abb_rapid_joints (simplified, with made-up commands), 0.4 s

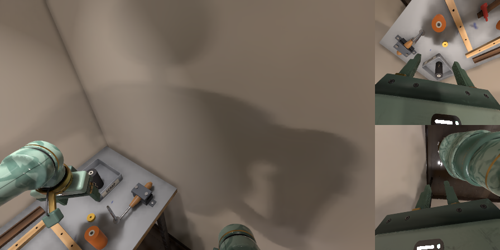R joints -12 12 -35 121 46 -127 12, 214 -120 872, 1 0 -100, -94 34 -1, 33. L joints 32 54 -43 124 91 -118 95, 379 275 1024, 16 2 -99, -6 100 1, 77. Torso joints 473. Base. Camera 112 -7 1518, 74 -6 -66, -8 -100 0
T_ROB_R: MoveAbsJ [-12.1,12.4,-34.9,120.8,46.1,-126.9,12.2], v10, fine, tool0;
T_ROB_R: g_MoveTo 32.6;
T_ROB_L: MoveAbsJ [31.9,54.1,-43.2,123.7,91.3,-117.8,94.8], v10, fine, tool0;
T_ROB_L: g_MoveTo 77.5;
Set_torso [472.9];
Set_base [0.0,0.0,0.0];

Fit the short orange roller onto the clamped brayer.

T_ROB_R: MoveAbsJ [-12.1,12.4,-35.0,120.8,46.1,-126.8,12.2], v10, fine, tool0;
T_ROB_L: MoveAbsJ [20.1,55.5,-46.0,132.1,75.0,-110.9,100.9], v200, fine, tool0;
